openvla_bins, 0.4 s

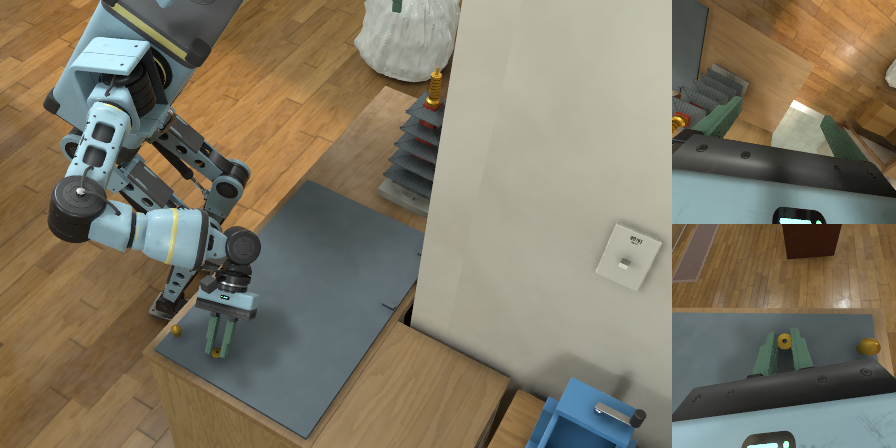R -232 244 1572, -22 97 5, -96 -23 17, 19. L 151 -519 1805, -2 66 75, 29 -72 64, 110. Base. Camera 2143, 2 -66 -75

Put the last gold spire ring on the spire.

168 65 126 129 108 105 22 128 128 128 128 128 128 255 128 128 128
